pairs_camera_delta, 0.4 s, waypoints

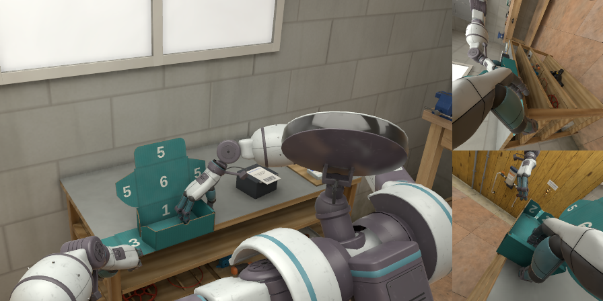R -100 227 1644, -11 88 47, -84 17 -52, 55, tips 21 20 153, 30 95 154, 6 95 155. L -318 348 1383, -36 48 80, -83 24 -51, 69, tips 21 -13 154, 29 -103 155, 6 -103 155. Base. Camera 1784, 5 -89 -45

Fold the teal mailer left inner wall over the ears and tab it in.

R: position x=+0 y=+12 z=+6 rotation rx=+1.0 ry=+0.6 rz=-1.3 grip=+5 thumb thumb_x=+0 thumb_y=+0 thumb_z=+0 index index_x=+1 index_y=+9 index_z=+1 middle middle_x=-1 middle_y=+0 middle_z=+0 | L: position x=-6 y=+20 z=+17 rotation rx=+1.2 ry=+1.0 rz=+9.2 grip=-10 thumb thumb_x=+0 thumb_y=-7 thumb_z=+0 index index_x=+0 index_y=+6 index_z=+0 middle middle_x=+0 middle_y=+7 middle_z=+0 | base forward=+0 left=+0 turn_left=+0.0
